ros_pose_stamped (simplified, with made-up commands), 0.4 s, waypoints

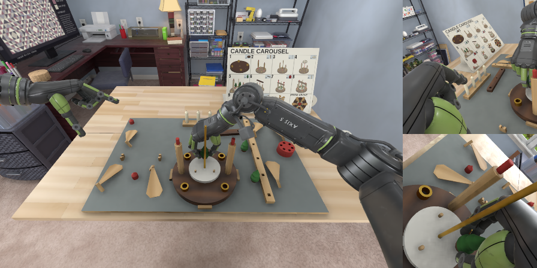R 475 -9 89, 4 0 -100, -1 100 0, 21, tips 15 28 124, 24 64 125, 6 65 126, -10 43 56, -22 42 51. L 474 270 235, -2 -56 -83, -71 59 -38, 72, tips 15 13 123, 15 -104 124, 7 -44 74, -10 -40 66, -22 -40 59. Base. Head 0 42. Camera 107 2 501, 74 0 -67, 0 -100 0
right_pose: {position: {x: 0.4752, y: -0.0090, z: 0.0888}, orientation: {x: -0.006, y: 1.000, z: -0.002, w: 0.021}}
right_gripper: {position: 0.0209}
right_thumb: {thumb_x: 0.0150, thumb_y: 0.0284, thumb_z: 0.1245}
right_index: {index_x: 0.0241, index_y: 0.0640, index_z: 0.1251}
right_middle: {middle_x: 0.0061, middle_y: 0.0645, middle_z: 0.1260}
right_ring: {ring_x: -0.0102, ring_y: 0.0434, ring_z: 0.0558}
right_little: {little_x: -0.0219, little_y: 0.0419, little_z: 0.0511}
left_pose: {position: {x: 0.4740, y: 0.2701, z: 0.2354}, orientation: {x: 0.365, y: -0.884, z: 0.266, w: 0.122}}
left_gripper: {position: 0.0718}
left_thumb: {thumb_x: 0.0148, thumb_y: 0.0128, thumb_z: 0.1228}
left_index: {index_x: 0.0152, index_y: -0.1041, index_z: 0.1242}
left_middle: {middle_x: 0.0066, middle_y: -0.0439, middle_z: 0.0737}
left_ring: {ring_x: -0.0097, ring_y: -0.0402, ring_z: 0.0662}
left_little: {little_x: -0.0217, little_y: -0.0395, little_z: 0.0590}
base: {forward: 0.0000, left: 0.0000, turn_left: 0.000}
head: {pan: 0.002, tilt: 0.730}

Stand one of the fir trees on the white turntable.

right_pose: {position: {x: 0.4754, y: -0.0088, z: 0.0798}, orientation: {x: -0.006, y: 1.000, z: -0.002, w: 0.025}}
right_gripper: {position: 0.0059}
right_thumb: {thumb_x: 0.0159, thumb_y: 0.0404, thumb_z: 0.1215}
right_index: {index_x: 0.0232, index_y: 0.0591, index_z: 0.1236}
right_middle: {middle_x: 0.0060, middle_y: 0.0580, middle_z: 0.1238}
right_ring: {ring_x: -0.0102, ring_y: 0.0431, ring_z: 0.0556}
right_little: {little_x: -0.0213, little_y: 0.0413, little_z: 0.0514}
left_pose: {position: {x: 0.4741, y: 0.2702, z: 0.2354}, orientation: {x: 0.365, y: -0.884, z: 0.265, w: 0.121}}
left_gripper: {position: 0.0723}
left_thumb: {thumb_x: 0.0147, thumb_y: 0.0130, thumb_z: 0.1234}
left_index: {index_x: 0.0152, index_y: -0.1054, index_z: 0.1241}
left_middle: {middle_x: 0.0066, middle_y: -0.0439, middle_z: 0.0738}
left_ring: {ring_x: -0.0097, ring_y: -0.0402, ring_z: 0.0663}
left_little: {little_x: -0.0216, little_y: -0.0395, little_z: 0.0591}
base: {forward: -0.0001, left: 0.0002, turn_left: 0.000}
